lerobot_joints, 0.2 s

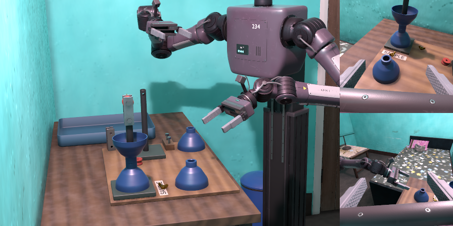R joints 30 65 -2 125 -52 38 -106, 426 -110 444, 15 97 -19, 99 -14 8, 110. L joints -8 45 -11 129 -15 -40 -129, 539 186 187, 87 -24 -42, -26 -96 0, 110. Torso joints 777. Base. Camera 1782 1336 683, -65 -72 -26, -73 68 -3
{"right_j1.pos": 30.3, "right_j2.pos": 65.4, "right_j3.pos": -2.5, "right_j4.pos": 124.6, "right_j5.pos": -51.8, "right_j6.pos": 37.5, "right_j7.pos": -105.7, "right_grip.pos": 100, "left_j1.pos": -7.8, "left_j2.pos": 45.1, "left_j3.pos": -10.8, "left_j4.pos": 128.6, "left_j5.pos": -15.0, "left_j6.pos": -40.1, "left_j7.pos": -129.5, "left_grip.pos": 100, "t1.pos": 776.9, "forward.pos": 0.0, "left.pos": 0.0, "turn_left.pos": 0.0}

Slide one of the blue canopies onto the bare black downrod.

{"right_j1.pos": 21.5, "right_j2.pos": 68.7, "right_j3.pos": 0.7, "right_j4.pos": 127.6, "right_j5.pos": -51.5, "right_j6.pos": 35.4, "right_j7.pos": -107.9, "right_grip.pos": 64, "left_j1.pos": -7.8, "left_j2.pos": 45.1, "left_j3.pos": -10.8, "left_j4.pos": 128.6, "left_j5.pos": -15.0, "left_j6.pos": -40.1, "left_j7.pos": -129.5, "left_grip.pos": 100, "t1.pos": 776.9, "forward.pos": 0.0, "left.pos": 0.0, "turn_left.pos": 0.0}
